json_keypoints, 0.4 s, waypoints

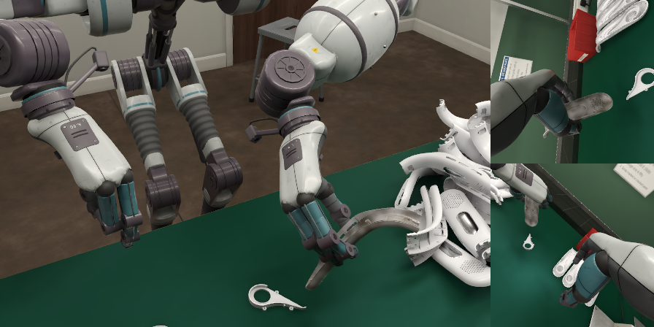R 769 -342 197, -1 0 -100, 97 26 -1, 53, tips 22 4 153, 22 101 151, 8 54 93. L 913 -43 163, 56 41 -72, -69 72 -12, 47, tips 22 -23 153, 30 -92 155, 6 -89 155. Camera 1297 -396 655, -73 37 -58, 45 90 1
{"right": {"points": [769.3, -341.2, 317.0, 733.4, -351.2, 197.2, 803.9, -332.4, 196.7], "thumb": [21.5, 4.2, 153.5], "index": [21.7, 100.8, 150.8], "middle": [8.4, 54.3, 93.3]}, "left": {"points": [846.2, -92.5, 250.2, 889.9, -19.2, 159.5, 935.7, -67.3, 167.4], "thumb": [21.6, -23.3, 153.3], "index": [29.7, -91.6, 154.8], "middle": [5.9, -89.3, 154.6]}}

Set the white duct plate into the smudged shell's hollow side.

{"right": {"points": [774.2, -327.0, 306.7, 748.3, -331.1, 186.7, 800.5, -321.1, 186.8], "thumb": [23.7, 21.7, 137.0], "index": [23.6, 94.1, 137.4], "middle": [8.4, 54.6, 93.3]}, "left": {"points": [858.9, -68.0, 278.1, 885.2, -16.0, 170.0, 926.7, -46.5, 178.0], "thumb": [21.7, -26.6, 152.6], "index": [29.7, -89.9, 154.1], "middle": [5.9, -88.4, 154.4]}}
